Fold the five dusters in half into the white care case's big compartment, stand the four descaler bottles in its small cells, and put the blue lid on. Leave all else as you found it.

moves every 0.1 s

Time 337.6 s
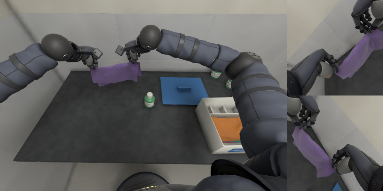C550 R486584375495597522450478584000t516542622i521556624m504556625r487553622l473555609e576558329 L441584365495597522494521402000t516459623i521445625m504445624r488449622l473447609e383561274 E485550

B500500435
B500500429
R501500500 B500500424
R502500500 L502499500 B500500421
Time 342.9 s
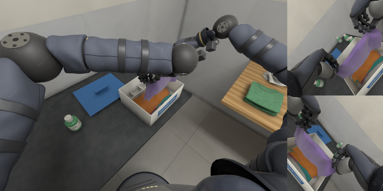C550 R539584372488599512411484542000t516542622i521556624m504556625r487553622l473555609e617557300 L508584339487598511546516413000t516459623i521445625m504445624r488449622l473447609e446533301 E485550

R508506495 L508506494
R504504497 L504503497499501500500
L501501499
hold
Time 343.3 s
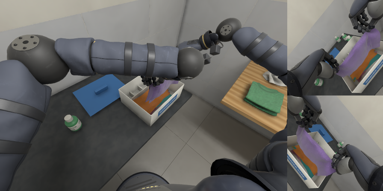C550 R542586371489599512410485541000t516542622i521556624m504556625r487553622l473555609e619557297 L510585338487599510545515412000t516459623i521445625m504445624r488449622l473447609e448534301 E485550

hold
hold
hold
hold
hold
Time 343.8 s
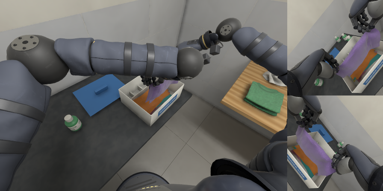C550 R542586371489599512410485541000t516542622i521556624m504556625r487553622l473555609e619557298 L510585338487599510545515412000t516459623i521445625m504445624r488449622l473447609e448534301 E485550

hold
R499502499501500499500 L500503499
R499505499 L500506498
R499509499 L500509498
R498512499 L500512498499500500500
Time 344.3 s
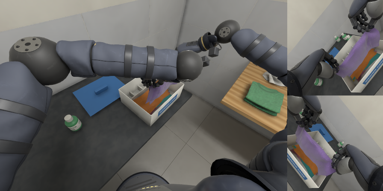C550 R541588371490599513410485541000t516542622i521556624m504556625r487553622l473555609e619557297 L510588337487599510545515412000t516459623i521445625m504445624r488449622l473447609e448535301 E485550

R498515499501499499500 L499515497
R498517499501499498500 L499518497498501500500
R499519499500499497500 L500519498498502500500
R499520499499498497500 L500519499498502499500
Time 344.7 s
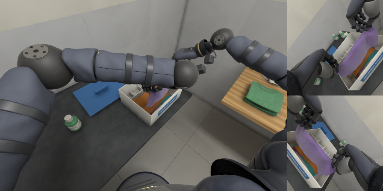C550 R541595370492599513409488540000t516542622i521556624m504556625r487553622l473555609e619559297 L510595336487599508544513411000t516459623i521445625m504445624r488449622l473447609e448540302 E485550

R500520500498497497500 L501520499497502498500
R500519500498497496500 L500519500496503498500e493520502
R500518500499497495500e496502505 L500519500495503498500e494522502
R500519499499497495500e496501505 L500519500496503498500e494519502
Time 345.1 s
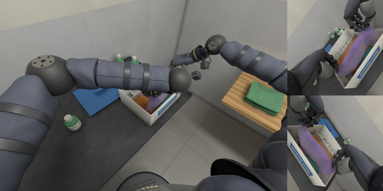C550 R541602370496599511407493536000t516542622i521556624m504556625r487553622l473555609e617560299 L510602336490599504541508409000t516459623i521445625m504445624r488449622l473447609e446547303 E485550

R499519500499497497500 L499519500497503498500e494519501
R499520500499497497500 L498520501497503499500e495523500
R497518503499498497500 L497519503497503499500e493522499
R495518505499498498500 L495518505498502499500e494519499
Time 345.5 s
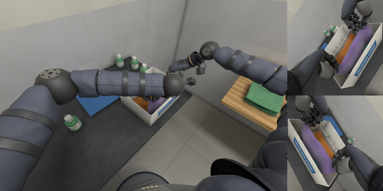C550 R541612370502600509405499532000t516542622i521556624m504556625r487553622l473555609e615563301 L510612336492600498537501407000t516459623i521445625m504445624r488449622l473447609e443556303 E485550

R493518505 L493518505499502500500e492522498
R493517506500499499500 L492517506499501500500e493520498
R493515508 L492515508e492518497
R492515508 L491515509e494517497
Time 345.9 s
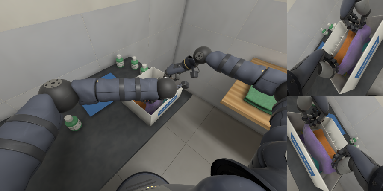C550 R538619373503600508405500530000t516542622i521556624m504556625r487553622l473555609e612565305 L507619339492600497535500406000t516459623i521445625m504445624r488449622l473447609e440564302 E485550

R491513508 L490514509e493515497
R490512509 L489512509
R489512510 L488511510
R488511511 L488511511e491510497
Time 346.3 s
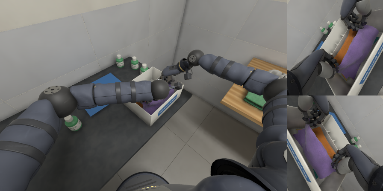C550 R534624377503600508405500530000t516542622i521556624m504556625r487553622l473555609e607568309 L503624343492600497535500406000t516459623i521445625m504445624r488449622l473447609e437569301 E485550

R488510511 L488511511e491516495
R489509511 L487509511
R490507509 L488507510
R491505508 L491505509
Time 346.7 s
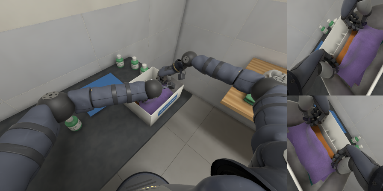C550 R529629382503600508405500530000t516542622i521556624m504556625r487553622l473555609e601571313 L498629348492600497535500406000t516459623i521445625m504445624r488449622l473447609e434573299 E485550

R493503506 L493504507
R495502504 L495502505
R498501502 L497501502
R499500501
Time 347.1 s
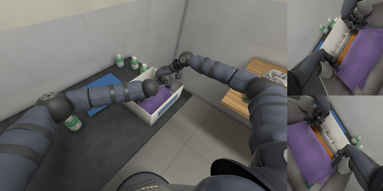C550 R527630384503600508405500530000t516542622i521556624m504556625r487553622l473555609e599572314 L495630351492600497535500406000t516459623i521445625m504445624r488449622l473447609e432574299 E485550

hold
hold
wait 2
R499499500t500503499i499497499r500501500l500501500 L499499500500501500500t500493498i500506498m500501500r500499500l499499500
R498498501t500497501i500501500m500502500r500505500l499505500 L498498501t500499499i500502499m500498500r500495500l499495500
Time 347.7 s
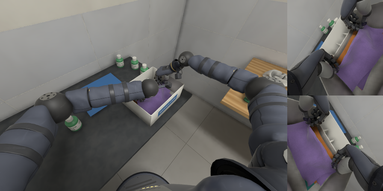C550 R526630384503600508405500531000t516542622i521556624m504556625r487553622l473555609e599572314 L495630351492600497535500406000t516459623i521445625m504445625r488449622l473447609e432574299 E485550

R498497502t499486503i500510501m500510501r500511500l498513500 L497497502t499512501i500490500m500489501r500486500l499485500
R498497502t499483503i500512501m500512501r501509499l500510500 L497497502t499515501i500487500m500487500r500483500l500485500
R498497501r500511500l500508500 L498497502t499515502i500487501m500490501
R499496500l501506500 L499496501t500508501i500494500l500494500
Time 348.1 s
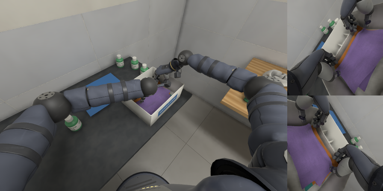C550 R526628385503600508405500531026t515526625i521568625m504568625r488566621l472567609e598572315 L494629351492600497534500406026t515474624i521432626m504432625r488432622l472431609e431573299 E485550

R499492501t500498500 L498492501t500503500l500497500
R499487502 L498487501
R498481501 L498481501
R499476500 L499477500
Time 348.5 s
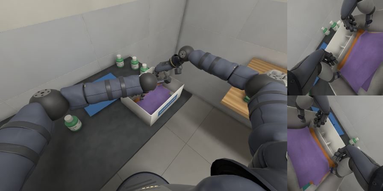C550 R525623385503600509405500530028t515525625i521568625m504568626r487568621l472571609e598570315 L494624352492600497535500406028t515475624i521432625m504432626r488431622l472429609e430571299 E485550

R500472500500501501500 L500473499501499500500
R501470501500502503500 L500470499502498500500e499484503
R500471502500503504500 L498470500503497501500e499482503
R498472503500504504500 L496472501504496501500e500482503
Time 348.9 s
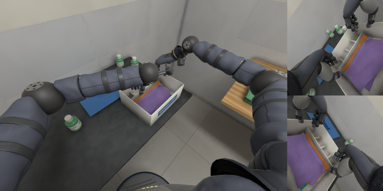C550 R525610386499600509406496534028t515525625i521568625m504568626r487568621l472571609e599566315 L493610352492600500538503407028t515475624i521432625m504432626r488431622l472429609e430564301 E485550

R497477504500503503500 L496477502504496500500e498482502
R496483504500502502500 L495483504503497500500e496481501
R497491503499502502500 L496491503e498485501
L499497501e498493500
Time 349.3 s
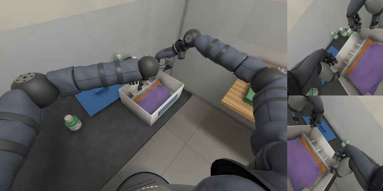C550 R524604387496600508407493537028t515525625i521568625m504568626r487568621l472571609e599564316 L491604353492600504541507409028t515475624i521432625m504432626r488431622l472429609e429557301 E485550

R500500500500500500500
hold
hold
hold
R498500502499502500500r500501500 L495500499
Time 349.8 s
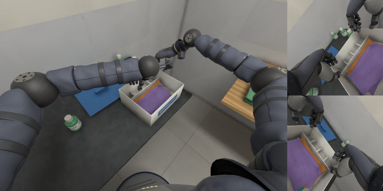C550 R524604387496600508407493537028t515525625i521568625m504568626r487568621l472571609e599564316 L491604353491600504541507409028t515475624i521432625m504432626r488431622l472429609e429557301 E485550

R497500505499504501500t500498500i500501500m500501500r500502500l500501500 L490499498501501499500
R495500508498507502500e496496503 L483498497
R494500510497510502500t500497500i500503500m500502500r500502500l500503500 L477497497501501499500
R492500512497513502500i500502500m500502500l500502500 L472497496501502499500
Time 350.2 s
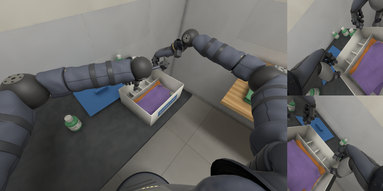C550 R522604390495600506410493544030t515524625i521569625m504569626r487570621l472571609e597563318 L486604352492600505540507409028t515475624i521432625m504432626r488431622l472429609e422557300 E485550

R491501514496515503500t500498500i500503500m500503500r500502500l500503500 L468497494501502499500
R491500516496515503500 L466496493502502499500
R491500516496515503500t500498500i500502500m500502500r500502500l500502500 L466496493502502499500
R491500515497516503500r500502500 L467497493501503499500
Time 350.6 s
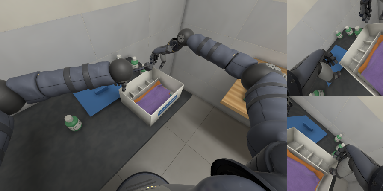C550 R518604396491600501424493564036t515522624i521572625m504572626r487572622l472575609e592563321 L471602350494600508537509408028t515475624i521432625m504432626r488431622l472429609e407557294 E485550

R492501515497516504500t500497500i500502500m500502500r500502500l500502500 L467497493501503500500e468497482
R492501514497516504500r500502500 L468497493501502500500e469495481
R492501514497516503500t500497500i500502500m500502500r500502500l500503500 L468497493501502499500e470497479
R491501514497516503500l500502500 L468497492501502499500e470498477
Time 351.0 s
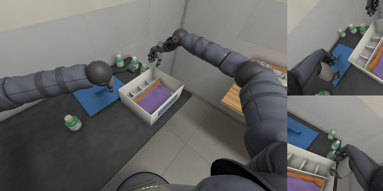C550 R515605402486599499439493579040t514519624i521574625m504574626r487575622l472576609e587563323 L459601347495599509534511407028t515475624i521432625m504432626r488431622l472429609e393556286 E485550

R491501515497516504500i500502500m500502500r500502500l500502500 L467497491501502500500
R492502514497515504500 L468498491501502500500
R493502514497516503500t501498500i500502500m500502500r500502500l500502500 L469498492501503500500
R493502514497516503500 L469499491
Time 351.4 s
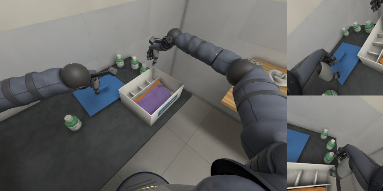C550 R511605409480598498463495593044t515518624i521576625m504576626r487577622l472579609e581563326 L444600343496599512530512405028t515475624i521432625m504432626r488431622l472429609e382556275 E485550

R492502514498516504500t500497500i500502500m500502500r500502500l500502500 L469498491500502500500
R493503514498516504500t500498500 L470498491500503500500e480496472
R494504513498516504500t500498500i500502500m500502500r500502500l500502500 L471498491501503500500e480495470
R493505513499515504500 L471498491501503500500
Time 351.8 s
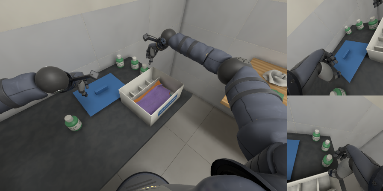C550 R508607415474597500485497599048t515515624i521578625m504578626r487579622l472581609e575563328 L431599340497599513527513404028t515475624i521432625m504432626r488431622l472429609e373555263 E485550

R493506513500515504500t500498500i500502500m500502500r500502500l500502500e485500504 L471499491500503500500
R494507513500516505500e485500504 L472499491500503500500
R494507513500516505500t500498500i500502500m500502500r500502500l500502500 L472499490500503500500
R494509512500516505500 L472499489
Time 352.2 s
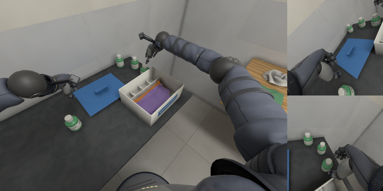C550 R505610421468595506509497600052t515513624i521580625m503580626r487581622l472583609e568563329 L419599336497599513522513403028t515475624i521432625m504432626r488431622l472429609e366554250 E485550

R494509511500516505500 L472499488501502500500
R494510510500516504500 L472499487
R494511509501515504500 L472500486500501500500
R495512507501514503500 L476500486
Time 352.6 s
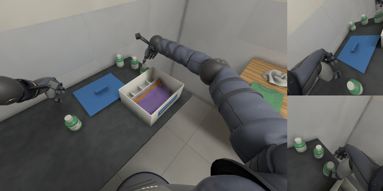C550 R502614426464592514531498595053t515513624i521581625m503581626r487582621l472584609e560566330 L407598330497599514520514403028t515475624i521432625m504432626r488431622l472429609e362554236 E485550

R497513506501512503500 L480500487
R498511504501508502500 L485500489
R499509502501506502500 L489500492
R499504501 L495500496
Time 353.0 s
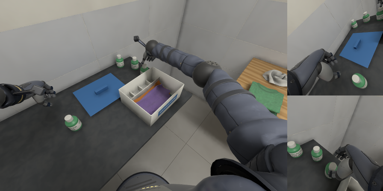C550 R501618428463591520544498590053t515513624i521581625m503581626r487582621l472584609e555568330 L400598326497599514520514403028t515475624i521432625m504432626r488431622l472429609e361554227 E485550

hold
L500500500
hold
R500500500
R501503499
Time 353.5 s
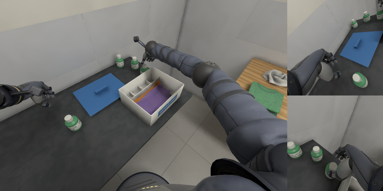C550 R501619428463591520545498589053t515513624i521581625m503581626r487582621l472584609e555568330 L399598325497599513520514403028t515475624i521432625m504432626r488431622l472429609e361554227 E485550

R502507499
R502511500
R501513500t500501500m501499500r500498500l501498500
R500513500t500506500i500497500m501498500
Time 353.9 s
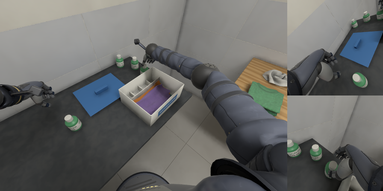C550 R501623428463591520545498589053t515513624i521581625m504581626r487581622l472584609e554570330 L399598325497599513520514403028t515475624i521432625m504432626r488431622l472429609e361554227 E485550

R500511500t500504500m500496500r500497500l500498500
R500508500t500503500i500498500m500498500l500497500
R500506500t500507499i500496500m500497499r500497500l500496500
R500504500t500501500i500499500m500499500
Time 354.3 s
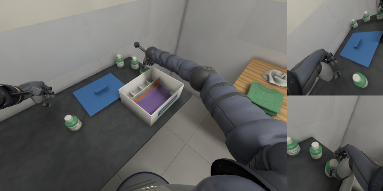C550 R501627428463591520545498589045t515518624i521578625m504578626r487578622l473580609e553572329 L399598325497599513520514403028t515475624i521432625m504432626r488431622l472429609e361554227 E485550

R501502500500500499500t500505499i500496499m500497499
Rt500498500i500499500m500499500
hold
hold
R500500499t500502500i500499500r500498500l500498500
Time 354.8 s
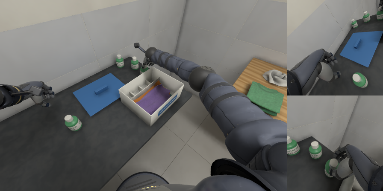C550 R501627428463591520545498589042t515519624i521576625m504576625r487577622l473578609e553572329 L399598325497599513520514403028t515475624i521432625m504432626r488431622l472429609e361554227 E485550

Rt501508499i500496499m500498499r500494500l500494500
R501500499t500504500i500495500m500495500r500495500l500496500
Rt500503500i500496500r500495500l500496500
Rt499497501i500497501m500496501r500495500l500495500
